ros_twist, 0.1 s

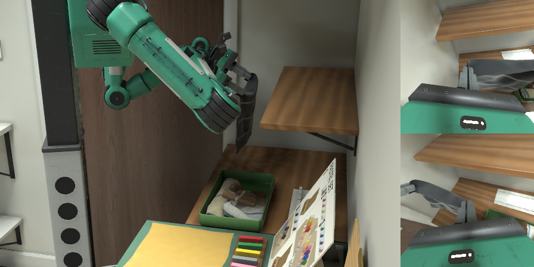R 479 -15 1119, 82 12 -56, 15 -99 0, 2. L 550 181 1118, 81 -31 -50, -48 -84 -26, 2. Base. Camera 113 -1744 1629, 12 93 -35, 99 -13 -1

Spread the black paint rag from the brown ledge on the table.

right_twist: {linear: {x: 0.000, y: 0.000, z: 0.000}, angular: {x: 0.00, y: 0.00, z: 0.00}}
right_gripper: {position: 0.003}
left_twist: {linear: {x: 0.000, y: 0.000, z: 0.000}, angular: {x: 0.00, y: 0.00, z: 0.00}}
left_gripper: {position: 0.003}
cmd_vel: {linear: {x: 0.000, y: 0.000}, angular: {z: 0.00}}
